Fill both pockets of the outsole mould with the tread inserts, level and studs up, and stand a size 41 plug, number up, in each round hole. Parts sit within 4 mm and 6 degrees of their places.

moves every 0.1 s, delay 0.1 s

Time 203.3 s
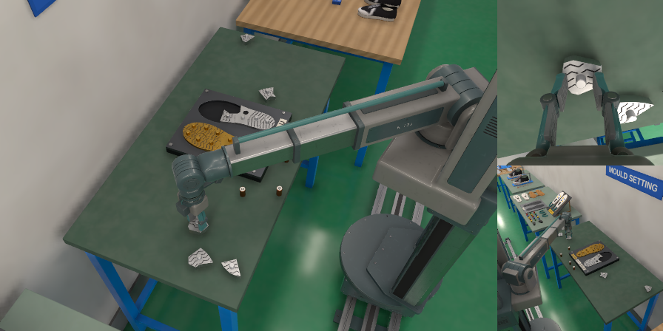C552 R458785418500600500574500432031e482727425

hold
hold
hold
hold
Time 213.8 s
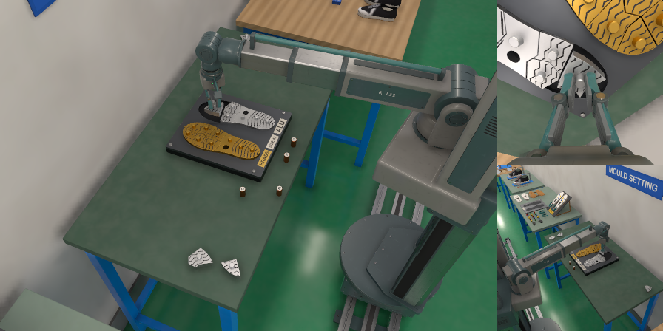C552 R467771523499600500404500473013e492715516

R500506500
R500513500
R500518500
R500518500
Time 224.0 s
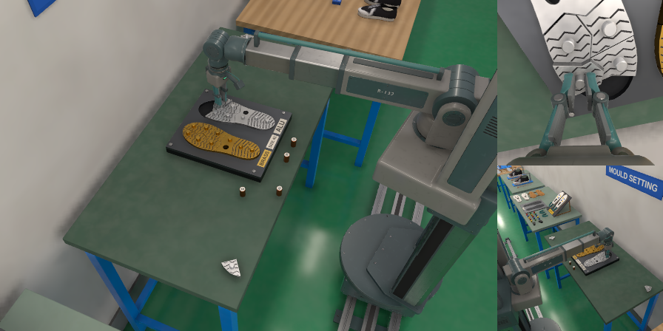C552 R472779536500600500435500424013e496721527

R500502500
hold
hold
R500500500500500500511
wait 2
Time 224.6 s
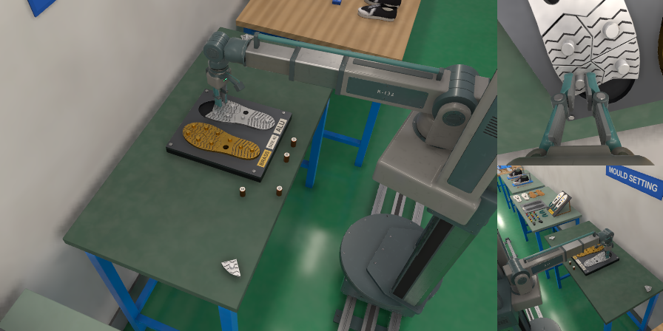C552 R472780536500600500435500424013e496723527

hold
hold
hold
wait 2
R500487500
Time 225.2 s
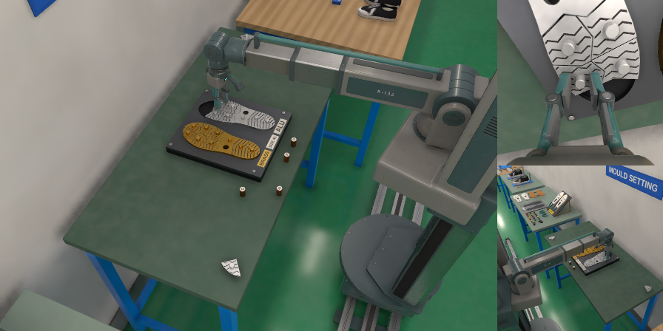C552 R472780536500600500435500424024e496723527

R500475502500501500509
R502464511500507500500
R506462524500514500500
R510467543500525500500
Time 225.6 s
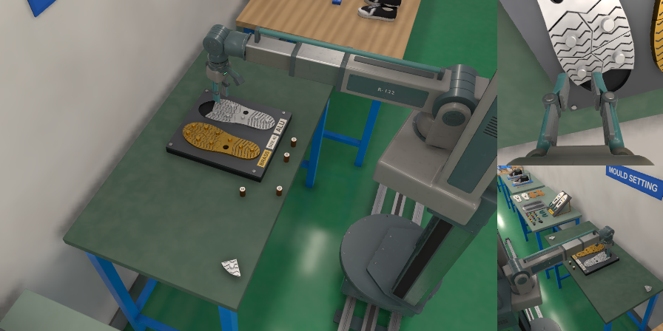C552 R472773537500600500433500426033e496718528

R513475559500534500500
R516485571500541500500
R517492578500545500500
R518497581500548500500
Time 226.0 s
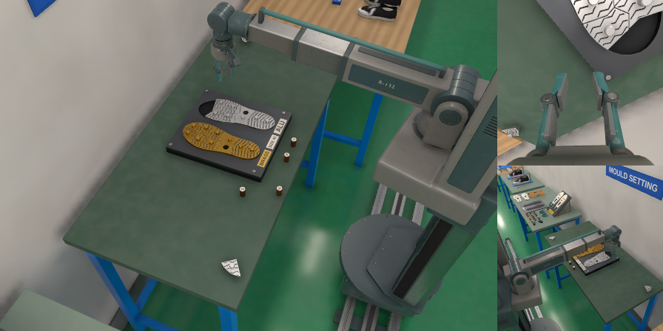C552 R476765555500600500411500455033e498710541

R518499583500549500500
R519500583500549500500
R519501583500549500500
R519501583500548500500
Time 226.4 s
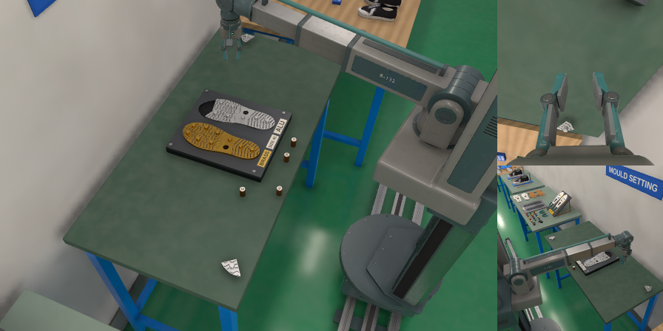C552 R482765581500600500400500506033e502709564

R519502583501548500500
R519508584501549499500
R519515583500549499500
R518521581500547500500
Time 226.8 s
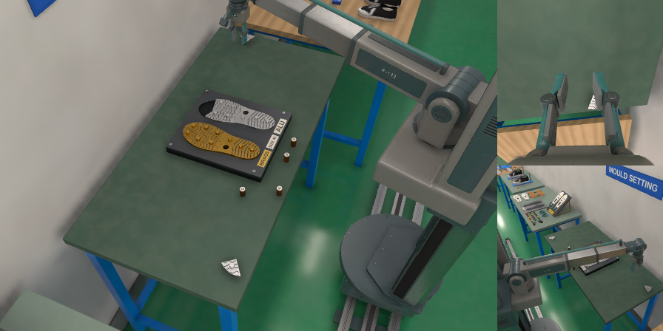C552 R488766607500600500417500556033e506710588

R517524576500545500500
R515526565501538500500
R512528551501530500500
R508530532501519500500
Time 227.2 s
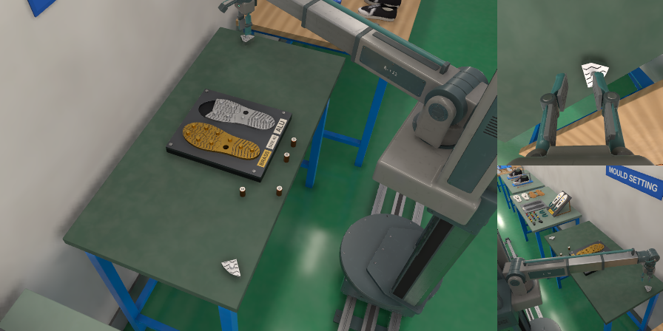C552 R493774631500600500451500587033e510716610

R504531517
R502528506
R500522501
R500513500
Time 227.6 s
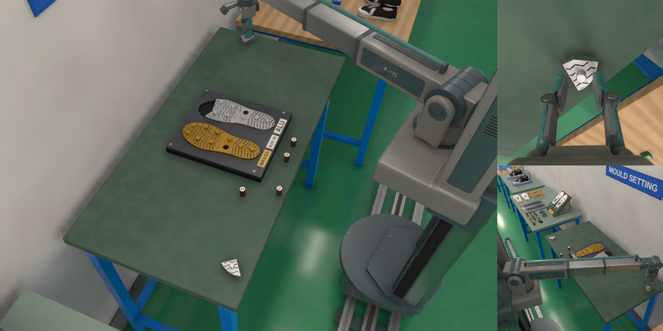C552 R495783637500600500462500593033e511725618

R500507500
hold
hold
hold
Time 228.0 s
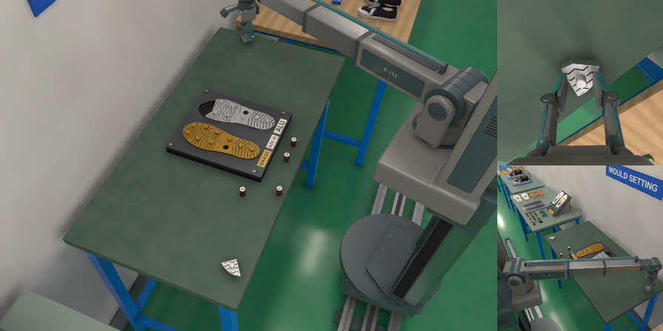C552 R495785637500600501462499593033e511727618

R500500500500500500467
hold
hold
hold
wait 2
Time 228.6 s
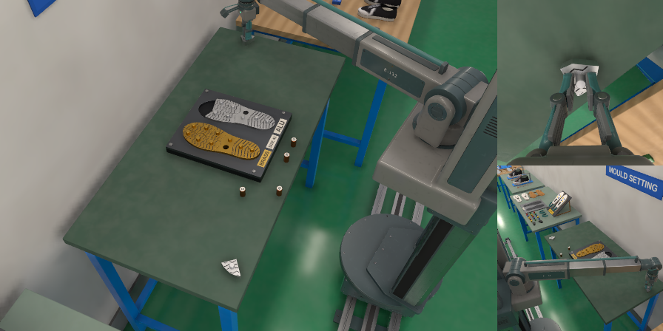C552 R495785637500600501462499593013e511728618

hold
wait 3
R500486500
R499472498500499500500
R496461489500494500500
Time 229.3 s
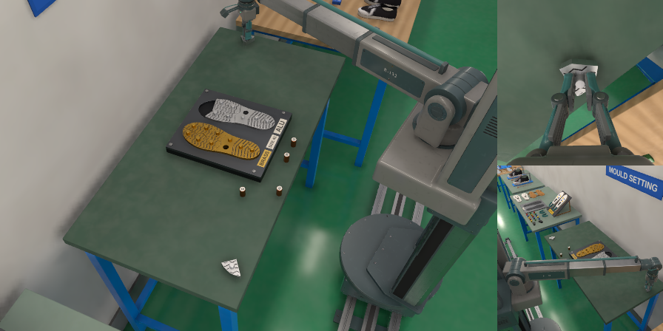C552 R495785637500600501462499593013e511727617

R492459476500487500500
R486462459500477500500
R482469444500469500500
R478478433500462500500
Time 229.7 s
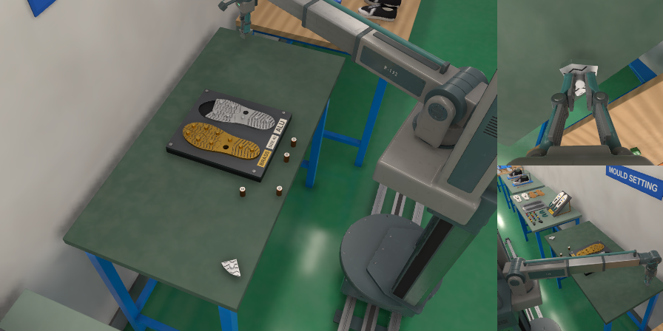C552 R493773631500600501452499588013e510716612

R475487426500459500500
R474493423500457500500
R474497422500456500500
R474498421499455500500
